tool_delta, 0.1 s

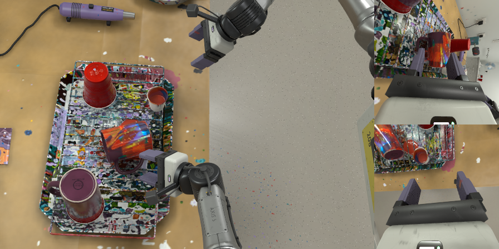R 117 1057 753, -57 82 -3, -6 0 100, 80. L -1 1128 454, -77 47 42, -5 -71 70, 50. Camera 1275, 7 89 45, 100 -8 0

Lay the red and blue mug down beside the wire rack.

R501500499500500500500 L499507485505495517500
